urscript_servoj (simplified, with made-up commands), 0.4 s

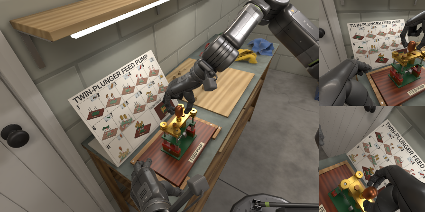R joints 137 30 -114 108 84 -66 76, 521 -79 195, 0 -1 -100, 100 6 0, 31, tips 15 24 124, 24 69 125, 6 69 125, -10 40 66, -21 39 59. L joints 83 60 -67 105 105 -45 20, 519 139 152, -13 -60 -79, -89 43 -18, 96, tips 15 12 123, 21 -106 124, 4 -106 125, -13 -107 122, -28 -104 102. Torso joints 193. Base. Camera 426 362 610, 26 -71 -65, -96 -28 -8
right: servoj([2.3852, 0.5189, -1.9847, 1.8809, 1.4693, -1.1542, 1.3263])
right: rq_move(174)
right: set_thumb([0.015, 0.024, 0.124])
right: set_index([0.024, 0.069, 0.125])
right: set_middle([0.006, 0.069, 0.125])
right: set_ring([-0.010, 0.040, 0.066])
right: set_little([-0.021, 0.039, 0.059])
left: servoj([1.4421, 1.0524, -1.1720, 1.8400, 1.8345, -0.7850, 0.3485])
left: rq_move(0)
left: set_thumb([0.015, 0.012, 0.123])
left: set_index([0.021, -0.106, 0.124])
left: set_middle([0.004, -0.106, 0.125])
left: set_ring([-0.013, -0.107, 0.122])
left: set_little([-0.028, -0.104, 0.102])
set_torso([0.193])
set_base([0.000, 0.000, 0.0000])

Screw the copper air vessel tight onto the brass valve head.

right: servoj([2.1709, 0.6946, -1.7769, 1.7576, 1.7967, -0.9639, 0.2128])
right: rq_move(175)
right: set_thumb([0.015, 0.023, 0.124])
right: set_index([0.024, 0.068, 0.125])
right: set_middle([0.006, 0.068, 0.125])
right: set_little([-0.021, 0.039, 0.060])
left: servoj([1.4437, 1.0526, -1.1712, 1.8401, 1.8348, -0.7865, 0.3491])
